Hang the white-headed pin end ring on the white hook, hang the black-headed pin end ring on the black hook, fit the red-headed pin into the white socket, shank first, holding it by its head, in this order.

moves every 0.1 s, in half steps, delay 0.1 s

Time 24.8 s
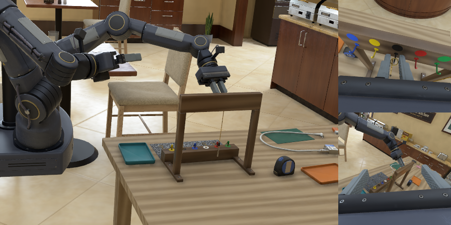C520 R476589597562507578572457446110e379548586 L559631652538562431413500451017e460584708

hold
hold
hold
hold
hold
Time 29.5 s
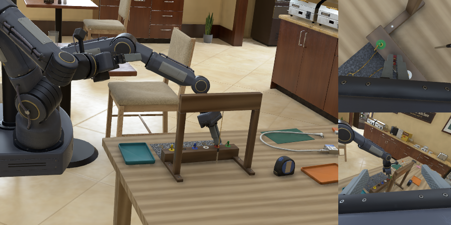C520 R476589597562507578572457446110e379548586 L563681677538591481457500410006e467600694

L497446501
L492450499
L467464491
L444480483
L445496481e473446485
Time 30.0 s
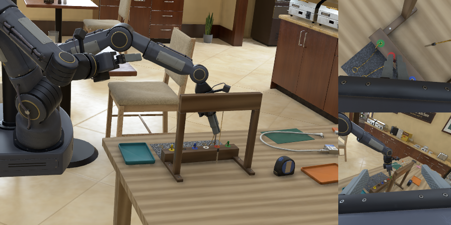C520 R476589597562507578572457446110e379548586 L557671675539590481457500410006e462587693

L461512489
L480514496
hold
hold
hold
hold
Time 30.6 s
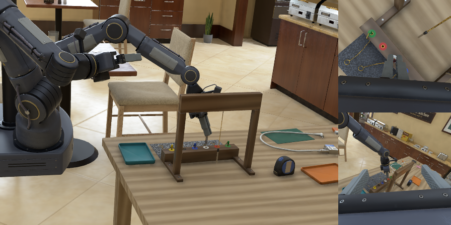C520 R476589597562507578572457446110e379548586 L552673674538591481457500410006e460584691

hold
L495500503
L495502503
L497504501
L497506501
L497508501
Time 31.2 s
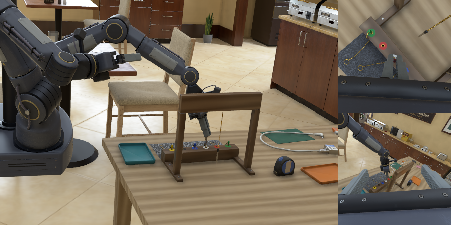C520 R476589597562507578572457446110e379548586 L551674674538591481457500410006e460584692

L497510501
L497510501
L500508500
L497508501
L497508501
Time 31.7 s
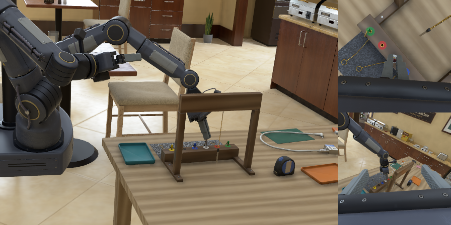C520 R476589597562507578572457446110e379548586 L551677674538591482457500410006e461586692

L497508501
L497508501
L497508501
L497510501
L497512501
